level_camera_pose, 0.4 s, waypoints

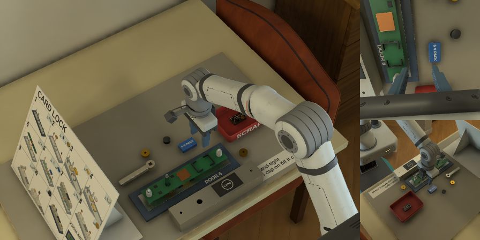R 12 1381 1017, 1 100 -1, -55 1 84, 46. Camera 2261, -3 79 62, 100 3 0
R503845504501600499445501584046

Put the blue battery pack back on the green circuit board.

R494855510501600500445501584046
